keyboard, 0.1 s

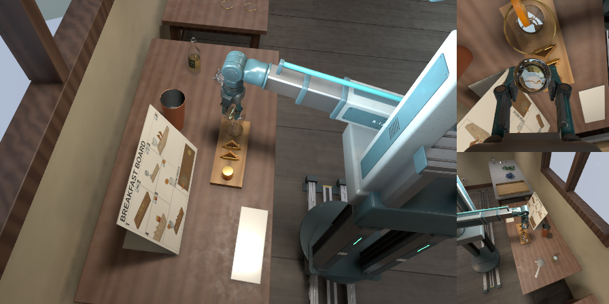R 51 1030 771, 0 100 -1, 87 0 -49, 37. Base. Camera 2046, 3 86 51, 100 -4 0

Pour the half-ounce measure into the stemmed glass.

> w1 k3 j2 x9
